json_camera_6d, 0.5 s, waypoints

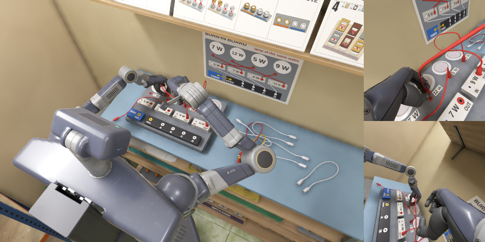R -27 -103 1142, -3 33 94, -46 -84 29, 17, tips 17 24 106, 17 67 108, 7 44 74, -10 40 66, -22 39 60. L -80 -140 1440, 35 66 67, -76 62 -21, 2, tips 14 -38 124, 25 -58 126, 6 -53 125, -10 -43 56, -22 -42 51. Base. Camera 1202, -9 -54 -83
{"right": {"position": [-0.027, -0.103, 1.142], "rotation": [-0.889, 0.423, -0.175, -0.457, -0.842, 0.286], "gripper": 0.017, "thumb": [0.017, 0.024, 0.106], "index": [0.017, 0.067, 0.108], "middle": [0.007, 0.044, 0.074], "ring": [-0.010, 0.040, 0.066], "little": [-0.022, 0.039, 0.060]}, "left": {"position": [-0.080, -0.140, 1.440], "rotation": [0.549, 0.434, -0.714, -0.759, 0.616, -0.210], "gripper": 0.002, "thumb": [0.014, -0.038, 0.124], "index": [0.025, -0.058, 0.126], "middle": [0.006, -0.053, 0.125], "ring": [-0.010, -0.043, 0.056], "little": [-0.022, -0.042, 0.051]}, "base": [0.000, 0.000, 0.000]}

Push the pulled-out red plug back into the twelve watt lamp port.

{"right": {"position": [-0.027, -0.103, 1.142], "rotation": [-0.888, 0.425, -0.176, -0.459, -0.841, 0.286], "gripper": 0.012, "thumb": [0.018, 0.027, 0.106], "index": [0.017, 0.066, 0.107], "middle": [0.006, 0.044, 0.074], "ring": [-0.010, 0.040, 0.067], "little": [-0.021, 0.039, 0.060]}, "left": {"position": [-0.080, -0.134, 1.449], "rotation": [0.550, 0.433, -0.714, -0.758, 0.617, -0.210], "gripper": 0.000, "thumb": [0.018, -0.051, 0.119], "index": [0.022, -0.047, 0.122], "middle": [0.006, -0.052, 0.124], "ring": [-0.011, -0.044, 0.055], "little": [-0.021, -0.042, 0.051]}, "base": [0.000, 0.000, 0.000]}
